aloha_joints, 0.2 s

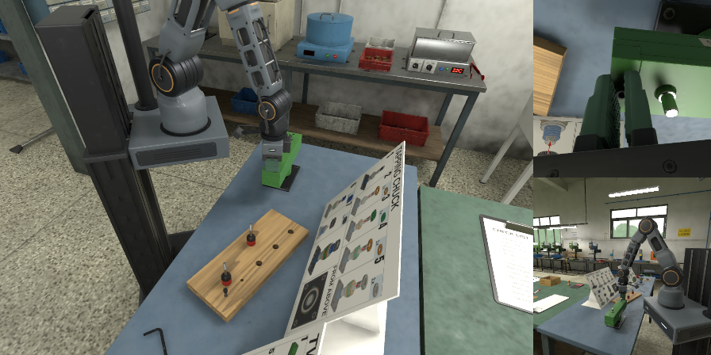R joints 45 23 135 1 23 153, 284 -224 121, 0 0 -100, 32 95 0, 9. Torso joints 587. Base. Camera 80 -898 645, 21 75 -63, 97 -26 1
[0.788, 0.396, 2.351, 0.010, 0.398, 2.670, 0.09, 0.587, 0.000, 0.000, 0.000]

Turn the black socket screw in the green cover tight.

[0.785, 0.395, 2.349, -0.009, 0.398, 2.987, 0.00, 0.587, 0.000, 0.000, 0.000]
